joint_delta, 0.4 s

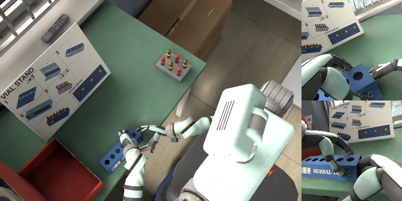R joints 5 15 -46 113 4 -40 92, 358 68 16, 10 84 -54, 100 -10 3, 81, tips 13 -11 103, 17 88 105, 4 93 105. L joints 17 37 -38 126 33 -74 86, 408 86 30, 4 -42 -90, -100 1 -6, 57, tips 13 -4 105, 18 -73 105, 3 -74 105. Torso joints 212. Base. Camera 121 333 1367, 23 -30 -93, -77 -63 1

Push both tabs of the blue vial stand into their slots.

R509497499491519482504500t500500500i505502500m484500499 L522499507494562458513480t501483499i500512499m500507499 B500500500
